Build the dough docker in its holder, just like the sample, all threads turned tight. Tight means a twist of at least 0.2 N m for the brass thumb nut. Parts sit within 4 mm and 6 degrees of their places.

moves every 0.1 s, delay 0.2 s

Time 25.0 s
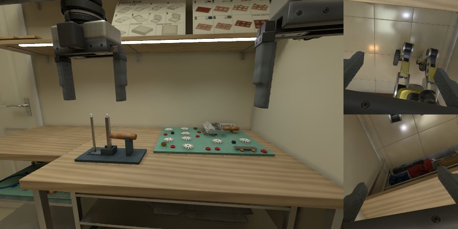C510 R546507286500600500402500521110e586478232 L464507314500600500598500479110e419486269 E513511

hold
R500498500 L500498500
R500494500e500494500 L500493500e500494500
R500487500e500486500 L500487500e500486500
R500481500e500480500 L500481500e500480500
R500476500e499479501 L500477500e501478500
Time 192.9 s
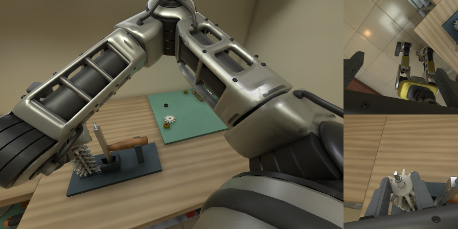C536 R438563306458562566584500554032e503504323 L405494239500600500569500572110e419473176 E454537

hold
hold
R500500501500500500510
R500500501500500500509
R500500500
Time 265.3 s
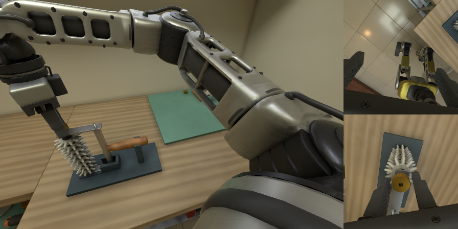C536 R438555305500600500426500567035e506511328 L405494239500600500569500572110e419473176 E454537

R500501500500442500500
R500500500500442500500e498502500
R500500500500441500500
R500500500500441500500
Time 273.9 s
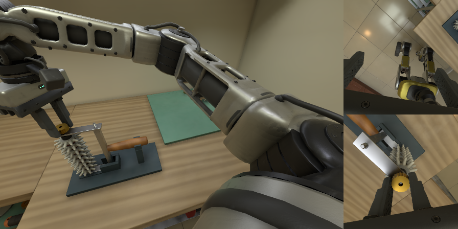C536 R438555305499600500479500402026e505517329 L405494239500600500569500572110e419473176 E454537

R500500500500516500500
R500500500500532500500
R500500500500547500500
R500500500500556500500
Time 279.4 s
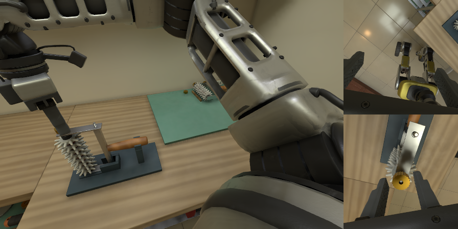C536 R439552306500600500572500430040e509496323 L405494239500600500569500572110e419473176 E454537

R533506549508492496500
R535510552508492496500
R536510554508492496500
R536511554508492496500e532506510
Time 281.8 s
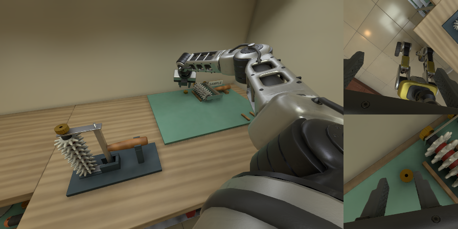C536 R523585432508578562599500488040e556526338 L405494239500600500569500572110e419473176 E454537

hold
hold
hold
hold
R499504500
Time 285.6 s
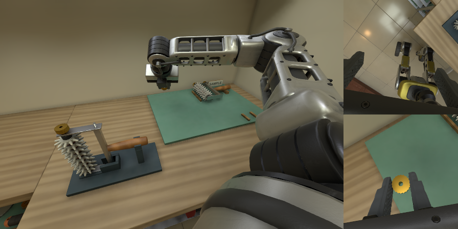C536 R493561377500576565600501499026e565518334 L405494239500600500569500572110e419473176 E454537

R470481445499497500500e466473499
R470483445499497500500e461475497
R470484445e456476495
R470486444500498500500e452475491
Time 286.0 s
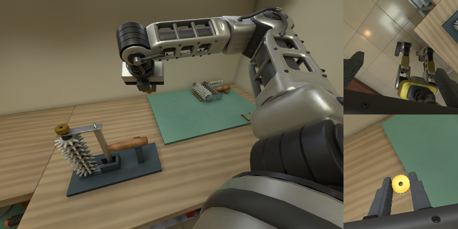C536 R481553354497576564600500504026e553508335 L405494239500600500569500572110e419473176 E454537

R470488443e450469483
R470492443e450464474
R470496444499499500500e451471471
R473503450e455482473
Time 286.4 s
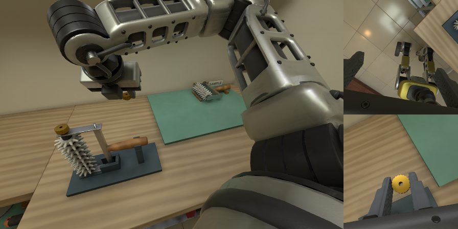C536 R469546331496576565600500506026e534496331 L405494239500600500569500572110e419473176 E454537

R478507458499499500500e463484473
R485509472e474488478
R491508483
R496505493499499500500
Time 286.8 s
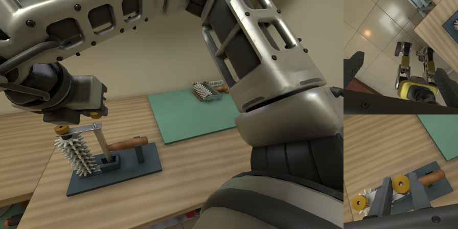C536 R458547310495577564600500507026e515486318 L405494239500600500569500572110e419473176 E454537

R499502498
R500500500
hold
hold
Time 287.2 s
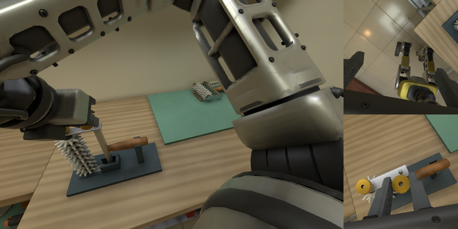C536 R456549305495577564600500508026e511485315 L405494239500600500569500572110e419473176 E454537

R499500505
R499501510
R499502513
R499502513501500500500
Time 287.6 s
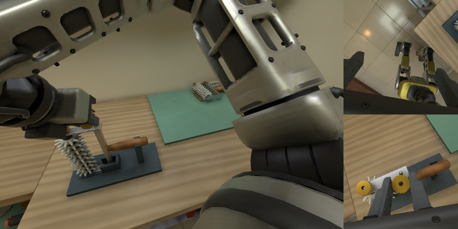C536 R455549306495577563600500508026e511486316 L405494239500600500569500572110e419473176 E454537

R499501510
R499501506
R500502503
R500504501
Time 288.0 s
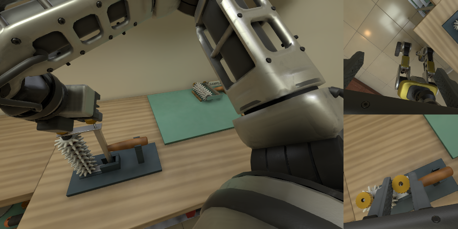C536 R455550311495577564600500508026e513487318 L405494239500600500569500572110e419473176 E454537

R500505500
R500506499
R500506499
R500505500
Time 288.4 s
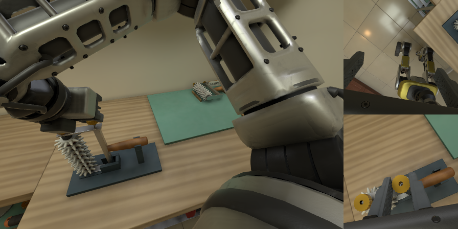C536 R455552312495577564600500508026e513488318 L405494239500600500569500572110e419473176 E454537

hold
hold
R500500500500500500510
R500500500500500500509
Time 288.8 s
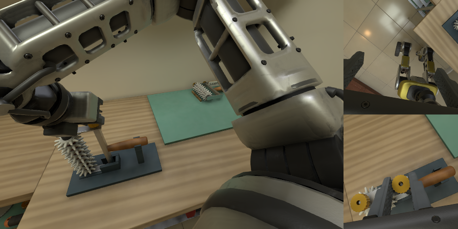C536 R455553312495577564600500508026e512488318 L405494239500600500569500572110e419473176 E454537

R500499500
hold
R500499500498500500500
R500500499490499499500
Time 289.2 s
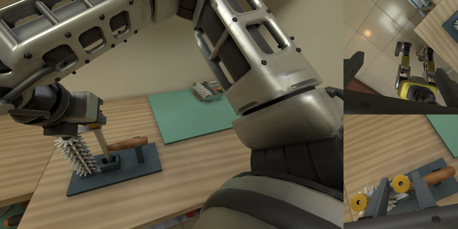C536 R455553312495577564600500508035e512488319 L405494239500600500569500572110e419473176 E454537

R500501497481497498500
R500502498477494498500
R500502498477490497500
R500502498477484495500
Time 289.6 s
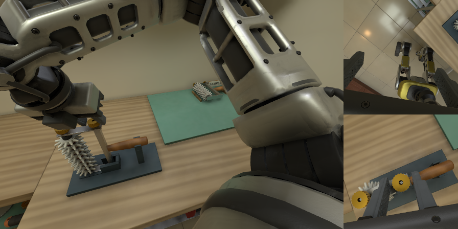C536 R455553311495587549599500511035e516490322 L405494239500600500569500572110e419473176 E454537

R500502498477478494500
R500503499478470491500
R500502499480462490500
R500501499488460493500
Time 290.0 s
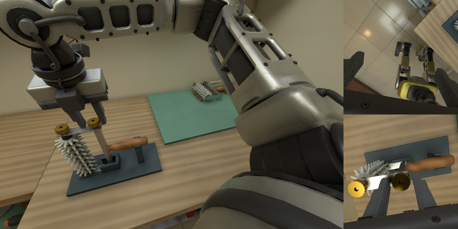C536 R455554310494599516593500537035e524499330 L405494239500600500569500572110e419473176 E454537

R500500500496460497500
R500500500500455500500e498505501
R500500500500448500500
R500500500500444500500
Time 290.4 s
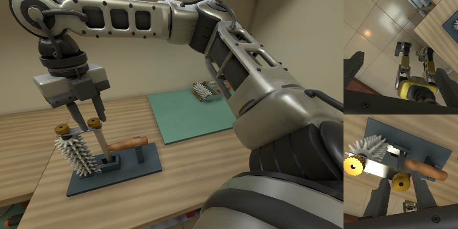C536 R455554310500600500557500582035e523506333 L405494239500600500569500572110e419473176 E454537

R500500500500443500500
R500501500500443500500
R500501500500443500500e499506502
R500500500500443501500
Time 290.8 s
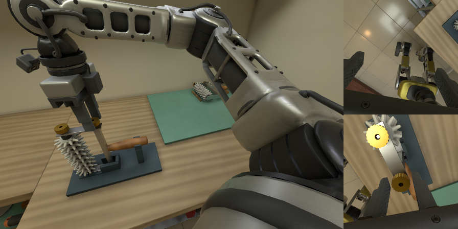C536 R455554310500600500479500598035e522509334 L405494239500600500569500572110e419473176 E454537

R500500500500443501500
R500500500500443500500
R500500501500443500500
R500500500500443500500e499504501
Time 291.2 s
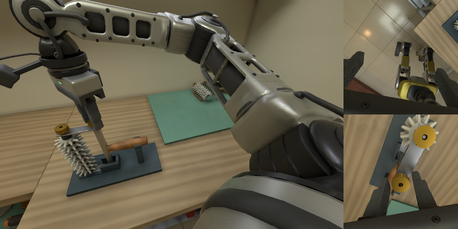C536 R455554310500600500413500550035e522512335 L405494239500600500569500572110e419473176 E454537

R500500500500443500500
R500500500500443500500
R500500500500443500500
R500500500500443500500e501499500
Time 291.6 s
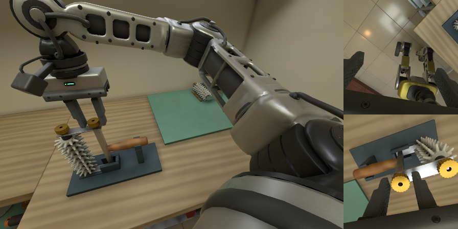C536 R455554310500600500405500469035e521515335 L405494239500600500569500572110e419473176 E454537

R500500500500445500500e502494499
R500500500500452500500
R500500500500461500500
R500500500500477500500
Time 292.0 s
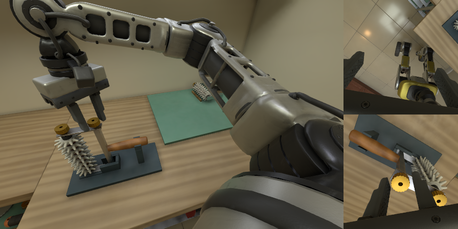C536 R455554310500600500457500410035e521515336 L405494239500600500569500572110e419473176 E454537

R500500500
hold
hold
R500500500500500500487
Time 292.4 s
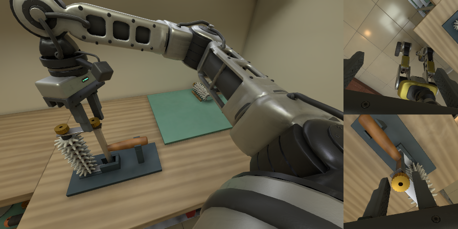C536 R455554310500600500483500401035e521516336 L405494239500600500569500572110e419473176 E454537

hold
hold
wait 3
R500500500500508500500
R500500500500523500495
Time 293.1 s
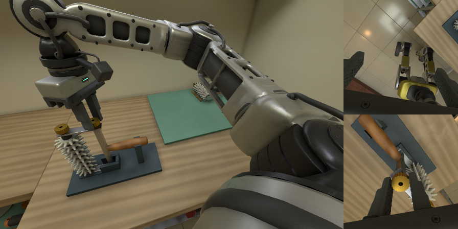C536 R455554310500600500484500401026e521516336 L405494239500600500569500572110e419473176 E454537

R500500500500539500500e502493499
R500500500500550500500
R500500500500556500500
R500500500500558500500
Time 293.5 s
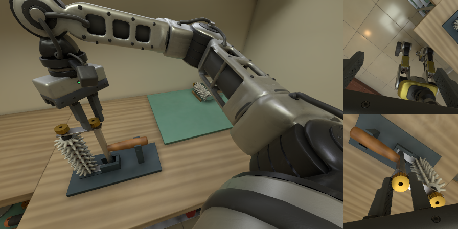C536 R455554310500600500446500416026e521515335 L405494239500600500569500572110e419473176 E454537

R500500500500559500500e502491498
R500500500500559500500
R500500500500558500500
R500500500500558499500
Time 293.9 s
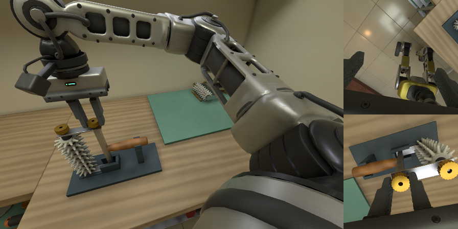C536 R455555310500600500401500485026e522512335 L405494239500600500569500572110e419473176 E454537

R499500500500559500500e501490497
R499500499500559500500
R499500499500558500500
R499500500500558500500e502490496
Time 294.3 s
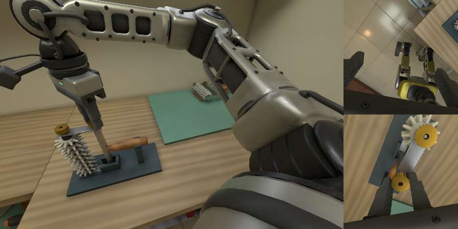C536 R455555310500600500424500565026e522509334 L405494239500600500569500572110e419473176 E454537

R499500500500559500500
R499500500500559500500
R499500500500558500500
R499500500500558500500
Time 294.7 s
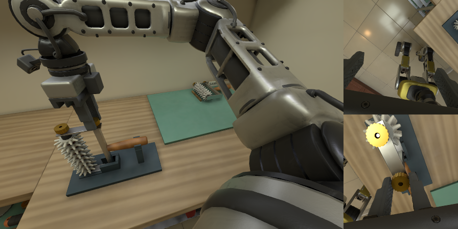C536 R455554310501600500499500600026e523505333 L405494238500600500569500572110e419473176 E454537

R499500500501559500500e502487495
R499500500501559500500
R499500500500559500500
R499500500500558500500
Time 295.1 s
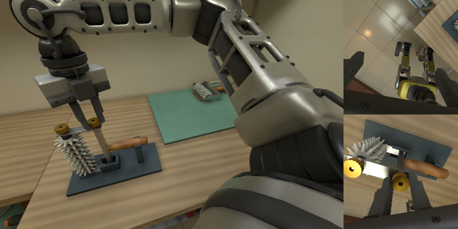C536 R455555310500600500575500566026e524501331 L405494239500600500569500572110e419473176 E454537

R499500500500558500500e501487493
R500500500500559500500
R500500500500554500500
R500500500500546500500
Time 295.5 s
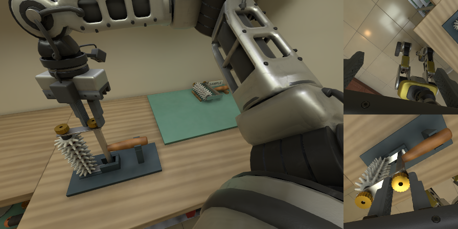C536 R455555310500600500599500487026e525496329 L405494239500600500569500572110e419473176 E454537

R500500500500532500500
R500500500500515500500
R500500500500504500500
hold
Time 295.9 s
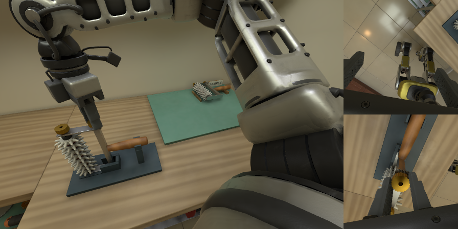C536 R455555310500600500576500435026e525492327 L405494239500600500569500572110e419473176 E454537

hold
R500500500500500500510
R500500500500500500509
hold
hold
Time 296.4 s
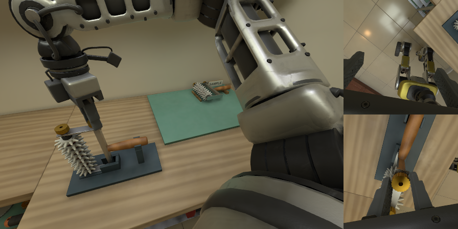C536 R455555310500600500575500434036e525492326 L405494239500600500569500572110e419473176 E454537

R500500500500492500500
R500500500500477500500
R500500500500462500500
R500501500500451500500e499509505
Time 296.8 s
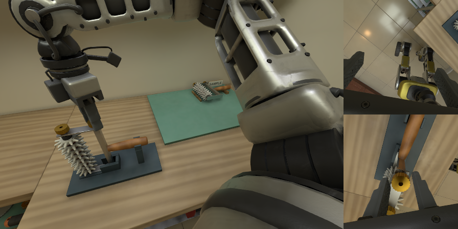C536 R455555310500600500578500437035e525492327 L405494239500600500569500572110e419473176 E454537

R500500500500445500500
R500500500500442500500
R500500501500442500500
R500500501500442500500e499510505
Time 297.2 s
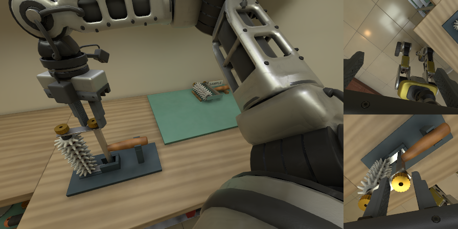C536 R455555310500600500600500498035e525496329 L405494239500600500569500572110e419473176 E454537

R500500500500442500500
R500500499500442500500
R500501500500443500500
R500501500500443500500e499508503
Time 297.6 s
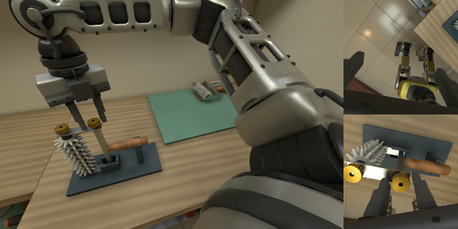C536 R455554310500600500567500574035e524501331 L405494239500600500569500572110e419473176 E454537

R500500500500442500500
R500499500500442500500
R500500500500442500500
R500500500499442500500e499507503
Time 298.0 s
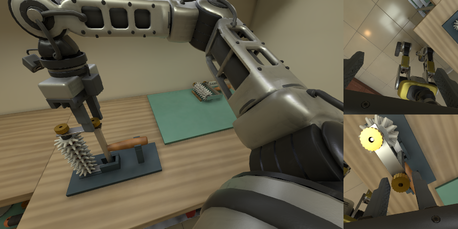C536 R455554310500600500489500599035e523505333 L405494239500600500569500572110e419473176 E454537

R500500500500442500500
R500500500500443500500
R500501500500443500500
R500500501500442500500
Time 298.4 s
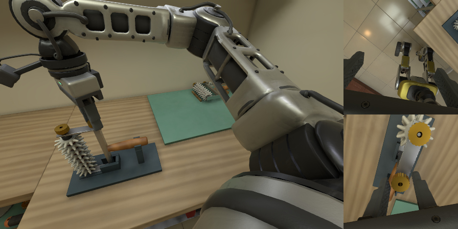C536 R455555310500600500418500558035e523509334 L405494239500600500569500572110e419473176 E454537

R500500500500442500500e499506501
R500500500500442500500
R500500500500442500500
R500500500500443500500
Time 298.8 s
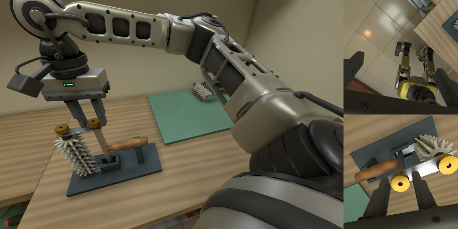C536 R455555310500600500403500477035e522512335 L405494239500600500569500572110e419473176 E454537

R500500500500447500500e499504501
R500500500500454500500
R500500500500468500500
hold
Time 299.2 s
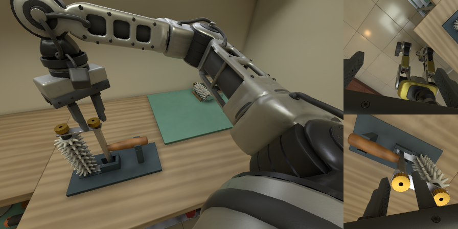C536 R455554310500600500450500413035e521515335 L405494239500600500569500572110e419473176 E454537

R500500500500497500500
hold
hold
R500500500500500500487
hold
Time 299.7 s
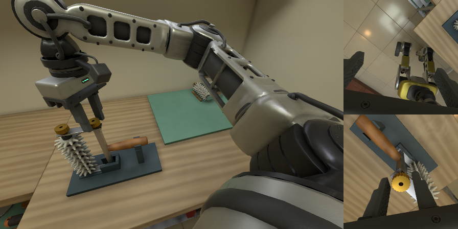C536 R455555310499600500477500403035e521516336 L405494239500600500569500572110e419473176 E454537

hold
hold
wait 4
R500500500500508500500
R500500500500523500495
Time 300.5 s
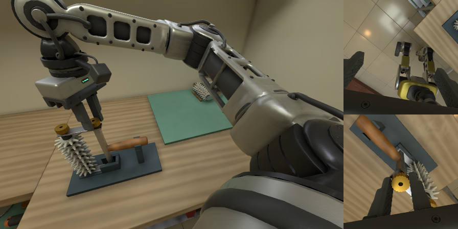C536 R455555310499600500477500403026e521516336 L405494239500600500569500572110e419473176 E454537

R500500500500539500500
R500500500500550500500
R500500500500556500500e502491498
R500500500500558500500
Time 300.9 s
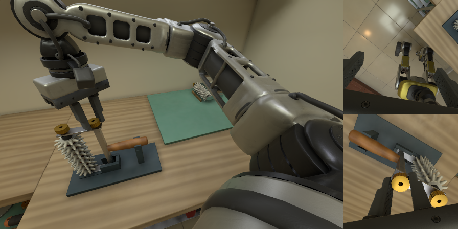C536 R455555310500600500440500420026e521515336 L405494239500600500569500572110e419473176 E454537

R500500500500559500500
R500500500500559500500
R500500500499558500500e502491498
R500500500499558500500
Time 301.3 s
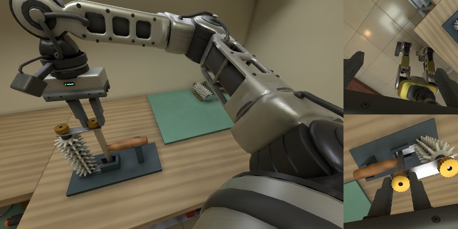C536 R455554310500600501400500492026e522512335 L405494239500600500569500572110e419473176 E454537

R499500500500559500500
R499500500500559500500
R499500500500558500500e502490497
R499500500500558500500
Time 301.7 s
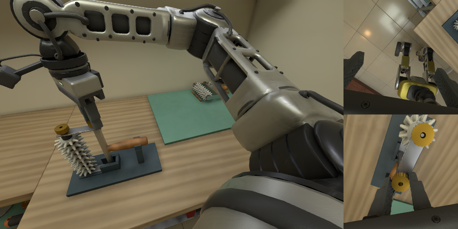C536 R455555310500600500428500570026e523509334 L405494239500600500569500572110e419473176 E454537

R499500499500559500500
R499501499500559500500
R499501500500558500500e502489495
R499501500500558500500
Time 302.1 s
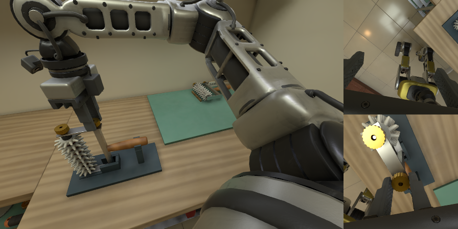C536 R455555310500600500506500600026e523505333 L405494239500600500569500572110e419473176 E454537

R499501500500559500500
R499501500500559500500
R499501500500558500500
R499501500500558500500e500486493
